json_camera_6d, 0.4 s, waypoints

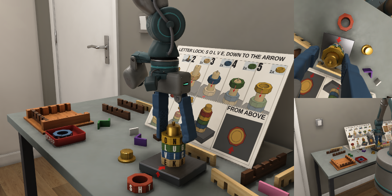R 41 82 721, 0 97 23, -73 -16 67, 64. Base. Camera 340, 0 -97 -24
{"arm": {"position": [0.041, 0.082, 0.721], "rotation": [-0.686, 0.171, -0.707, -0.727, -0.156, 0.668], "gripper": 0.064}, "base": [0.000, 0.000, 0.000]}

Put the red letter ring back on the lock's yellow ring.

{"arm": {"position": [0.032, 0.029, 0.704], "rotation": [-0.687, 0.171, -0.706, -0.726, -0.155, 0.669], "gripper": 0.069}, "base": [0.000, 0.000, 0.000]}
